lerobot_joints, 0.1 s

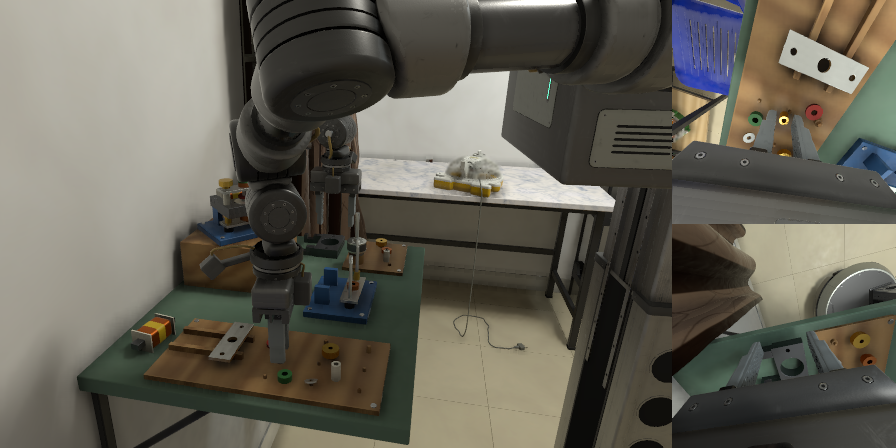R joints 94 33 -124 110 -59 -7 80, 465 -255 51, 0 0 -100, -99 10 0, 62. L joints 90 29 -121 100 -59 -5 -17, 496 234 32, 0 0 -100, 4 -100 0, 22. Torso joints 807. Base. Camera 365 804 435, 9 -93 -35, -99 -10 2
{"right_j1.pos": 94.3, "right_j2.pos": 32.8, "right_j3.pos": -123.9, "right_j4.pos": 109.6, "right_j5.pos": -58.8, "right_j6.pos": -6.5, "right_j7.pos": 79.7, "right_grip.pos": 56, "left_j1.pos": 90.4, "left_j2.pos": 28.6, "left_j3.pos": -121.1, "left_j4.pos": 100.3, "left_j5.pos": -59.4, "left_j6.pos": -4.8, "left_j7.pos": -17.2, "left_grip.pos": 20, "t1.pos": 806.6, "forward.pos": 0.0, "left.pos": 0.0, "turn_left.pos": 0.0}

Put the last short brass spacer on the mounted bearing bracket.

{"right_j1.pos": 94.3, "right_j2.pos": 32.8, "right_j3.pos": -123.9, "right_j4.pos": 109.6, "right_j5.pos": -58.8, "right_j6.pos": -6.6, "right_j7.pos": 79.7, "right_grip.pos": 56, "left_j1.pos": 89.7, "left_j2.pos": 28.6, "left_j3.pos": -121.2, "left_j4.pos": 100.0, "left_j5.pos": -59.0, "left_j6.pos": -5.4, "left_j7.pos": -17.5, "left_grip.pos": 20, "t1.pos": 806.7, "forward.pos": 0.0, "left.pos": 0.0, "turn_left.pos": 0.0}
